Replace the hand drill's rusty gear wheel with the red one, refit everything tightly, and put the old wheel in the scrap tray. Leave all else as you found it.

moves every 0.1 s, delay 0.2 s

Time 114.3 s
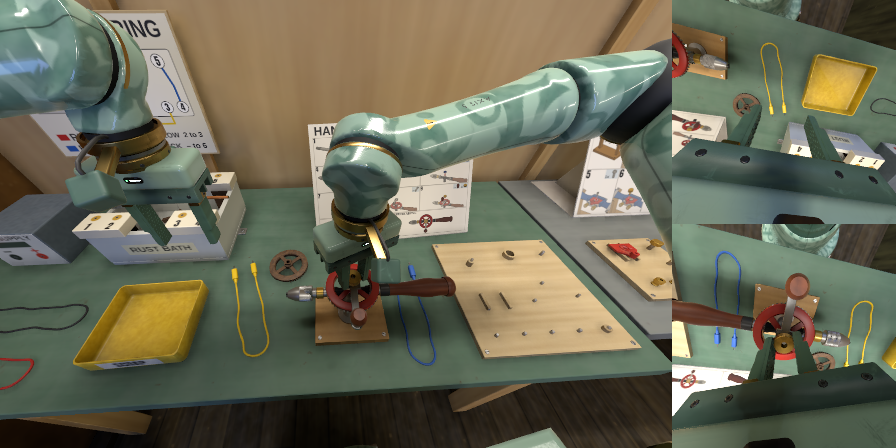C544 R507583305500600500408500462025e578516313 L447562308500600500400500494061e388514267 E488544

R501499500500561500500
R501499500500560500500 L501501500500501500540
R501499499500560500500 L504508505500504500540
R501499499499560500500 L507518511500509500535
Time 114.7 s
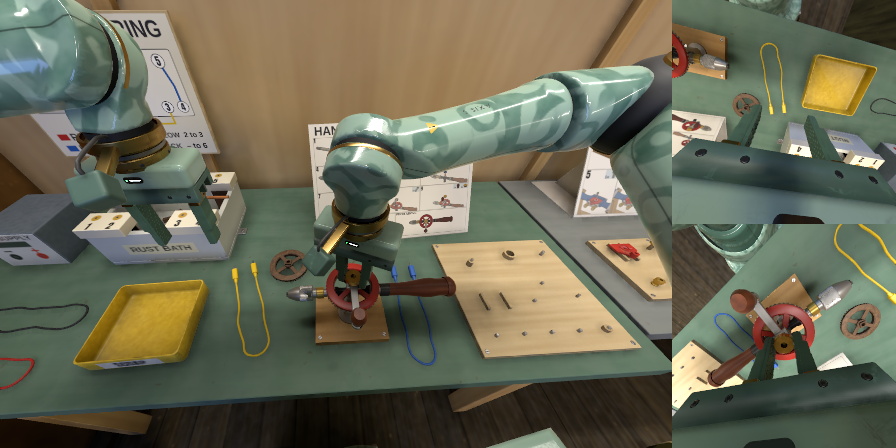C544 R508583305500600500412500547025e579519314 L447562308500600500400500494061e388514267 E488544

R501499499499560500500 L511530518500515500500e509528519
R501499499500561500500 L514538523500520500500e513537523
R501499499499560500500e500516503 L516544527500523500500
R501499499499560500500 L517546528501525500500
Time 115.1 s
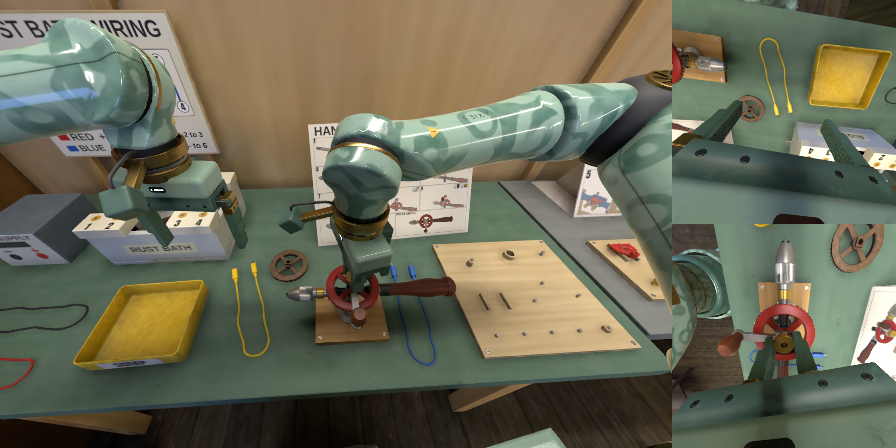C544 R507583305500600500481500598025e579524315 L450570313500600500400500507110e390521272 E488544

R501499499499561500500 L518546527501524499500
R501499499499560500500 L519541525501521499500
R501499499499560500500 L520534520501517500500
R501499499499560500500 L520528516501513500500
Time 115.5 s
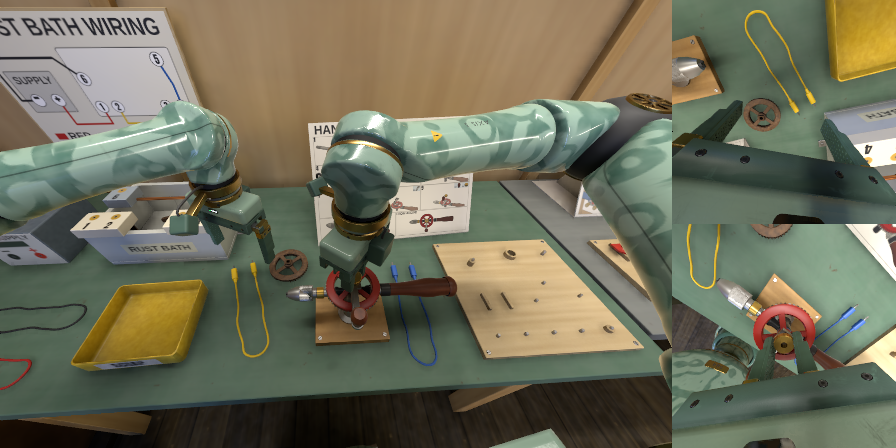C544 R508583305500600500566500575025e579529316 L457588325500600499409500541110e399538282 E488544

R501499499499560500500 L520523513501510500500
R501499499500561500500 L521520511501509500500
R501499499500561500500 L520516509502507500500
R500499499500561501500 L517513507502505499500
